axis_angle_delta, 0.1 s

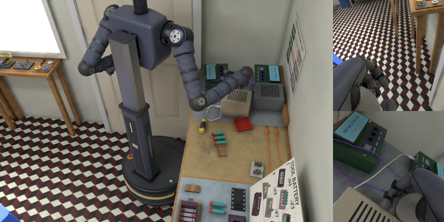R 314 -442 143, -3 10 -99, 91 41 1, 0, tips 13 70 109, 21 49 121, 2 48 124, -12 48 120, -28 52 110. L 94 393 83, 28 31 -91, 74 -67 0, 11, tips 17 -28 106, 18 -66 108, 7 -43 74, -10 -40 66, -21 -39 60. Base. Camera -1009 -1029 1311, 55 48 -68, 60 -79 -7

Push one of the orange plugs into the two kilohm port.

right position: -0.4 -0.1 -0.5; rotation: -0.10 0.99 -0.12 0.9; thumb: 0.5 0.5 -0.3; index: -0.1 -1.2 -0.6; middle: 0.3 -0.9 -0.6; ring: 0.0 -0.2 -0.1; little: 0.1 0.0 0.0
left position: -0.1 0.0 0.0; rotation: 0.55 -0.83 0.00 0.1; gripper: 1.2; thumb: 0.0 0.0 0.0; index: 0.0 0.0 0.0; middle: 0.0 0.0 0.0; ring: 0.0 0.0 0.0; little: 0.0 0.0 0.0
base: 0.0 0.0 0.0
